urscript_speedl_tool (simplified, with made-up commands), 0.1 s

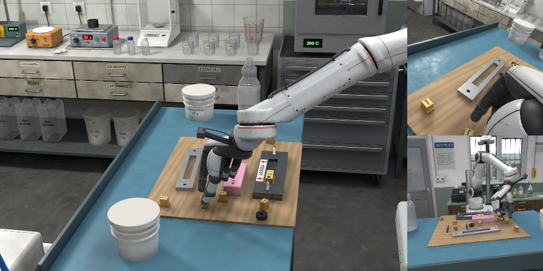R -24 743 1242, -32 94 -6, -16 0 99, 19, tips 21 38 176, 21 96 178, 9 62 105, -14 57 94, -31 55 84. Base. Camera 795, -2 43 90, 100 4 0

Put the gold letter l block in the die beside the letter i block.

speedl(in_tool([-0.009, 0.001, 0.036, -0.01, 0.03, 0.01]), a=5)
rq_move(226)
set_thumb([0.001, 0.011, 0.000])
set_index([0.001, -0.015, 0.000])
set_middle([0.000, 0.000, 0.000])
set_ring([0.000, 0.000, 0.000])
set_little([0.000, 0.000, 0.000])
set_base([0.000, 0.000, 0.00])
